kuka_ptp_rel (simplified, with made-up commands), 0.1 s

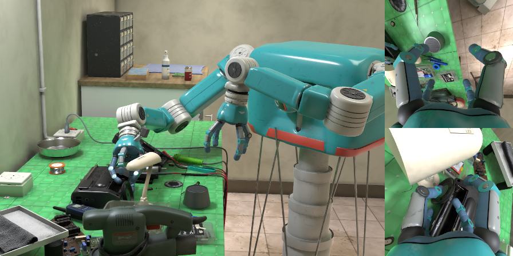R joints 45 29 -22 78 -118 60 -104, 643 -158 74, 50 58 -64, 66 -74 -14, 25, tips 0 -20 123, 44 0 123, 0 18 123, -61 0 123. L joints 82 29 -58 99 -103 98 -113, 452 29 168, 13 -9 -99, -96 25 -15, 96, tips 0 54 123, 54 0 123, 0 -55 123, -54 0 123. Torso joints 356. Camera 1438 967 572, -66 -71 -25, -74 67 2

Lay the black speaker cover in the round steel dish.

R: PTP_REL {A1 0.06, A2 -0.22, A3 -0.17, A4 -0.22, A5 -0.15, A6 -0.21, A7 0.02}
R: GRIP(25.3)
L: GRIP(96.1)
